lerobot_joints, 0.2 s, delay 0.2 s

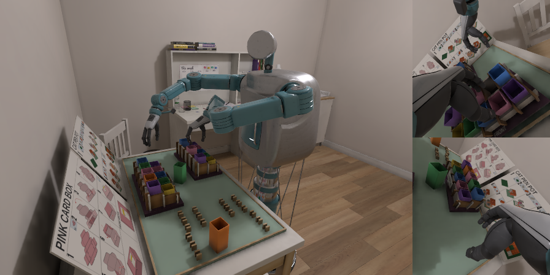R joints 99 34 -109 73 109 -38 -20, 616 -152 123, 0 0 -100, 63 78 0, 63, tips 15 8 124, 24 86 126, 6 85 126. L joints 82 -10 -93 100 40 -109 112, 391 -107 123, 1 0 -100, -99 -17 -1, 55, tips 15 -10 124, 24 -80 126, 7 -80 126. Torso joints 297. Base. Camera 651 943 564, -27 -89 -37, -96 28 2
{"right_j1.pos": 99.5, "right_j2.pos": 33.8, "right_j3.pos": -108.7, "right_j4.pos": 73.4, "right_j5.pos": 108.6, "right_j6.pos": -37.9, "right_j7.pos": -19.8, "right_grip.pos": 65, "right_thumb_x.pos": 15.2, "right_thumb_y.pos": 7.8, "right_thumb_z.pos": 124.4, "right_index_x.pos": 23.8, "right_index_y.pos": 85.7, "right_index_z.pos": 125.9, "right_middle_x.pos": 6.5, "right_middle_y.pos": 85.5, "right_middle_z.pos": 125.8, "left_j1.pos": 81.8, "left_j2.pos": -9.5, "left_j3.pos": -93.1, "left_j4.pos": 99.6, "left_j5.pos": 40.2, "left_j6.pos": -109.2, "left_j7.pos": 112.5, "left_grip.pos": 57, "left_thumb_x.pos": 14.7, "left_thumb_y.pos": -10.4, "left_thumb_z.pos": 124.5, "left_index_x.pos": 24.3, "left_index_y.pos": -79.7, "left_index_z.pos": 125.6, "left_middle_x.pos": 6.6, "left_middle_y.pos": -80.4, "left_middle_z.pos": 125.8, "t1.pos": 296.8, "forward.pos": 0.0, "left.pos": 0.0, "turn_left.pos": 0.0}

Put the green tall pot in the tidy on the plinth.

{"right_j1.pos": 108.2, "right_j2.pos": 22.8, "right_j3.pos": -119.1, "right_j4.pos": 85.8, "right_j5.pos": 94.0, "right_j6.pos": -29.8, "right_j7.pos": 12.7, "right_grip.pos": 66, "right_thumb_x.pos": 15.4, "right_thumb_y.pos": 7.7, "right_thumb_z.pos": 124.4, "right_index_x.pos": 23.8, "right_index_y.pos": 85.9, "right_index_z.pos": 125.9, "right_middle_x.pos": 6.5, "right_middle_y.pos": 85.7, "right_middle_z.pos": 125.8, "left_j1.pos": 95.6, "left_j2.pos": 8.8, "left_j3.pos": -97.3, "left_j4.pos": 119.6, "left_j5.pos": 52.4, "left_j6.pos": -104.7, "left_j7.pos": 119.8, "left_grip.pos": 66, "left_thumb_x.pos": 14.7, "left_thumb_y.pos": -7.2, "left_thumb_z.pos": 124.4, "left_index_x.pos": 24.3, "left_index_y.pos": -86.0, "left_index_z.pos": 125.5, "left_middle_x.pos": 6.5, "left_middle_y.pos": -86.2, "left_middle_z.pos": 125.7, "t1.pos": 296.9, "forward.pos": 0.0, "left.pos": -0.1, "turn_left.pos": 0.0}
